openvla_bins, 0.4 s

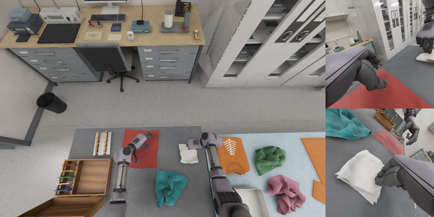R 205 286 917, 0 41 91, -100 2 -1, 0, tips 15 45 125, 21 53 126, 5 47 125, -12 43 56, -28 40 51. L -89 228 871, 47 27 84, -39 92 -8, 43, tips 15 -18 124, 23 -76 125, 5 -76 125, -11 -40 66, -27 -37 59. Base. Camera 1777, 0 -41 -91

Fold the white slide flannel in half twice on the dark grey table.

131 128 128 128 128 128 0 128 128 128 128 128 128 128 128 128 128 128 128 128 128 128 128 128 128 128 128 128 114 128 128 128 128 128 128 128 128 128 128 128 128 128 128 128 128 128 128
